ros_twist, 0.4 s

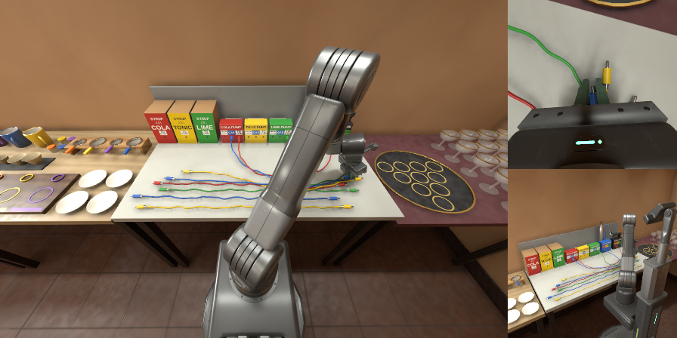R 440 -455 15, 15 -40 -91, -94 -35 0, 12. Base. Head 0 46. Camera -88 -2 600, 70 0 -72, 0 -100 0

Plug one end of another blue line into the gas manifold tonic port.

twist: {linear: {x: -0.002, y: 0.000, z: -0.001}, angular: {x: 0.00, y: 0.00, z: 0.00}}
gripper: {position: 0.029}
cmd_vel: {linear: {x: 0.000, y: 0.000}, angular: {z: 0.000}}
head: {pan: 0.00, tilt: 0.00}
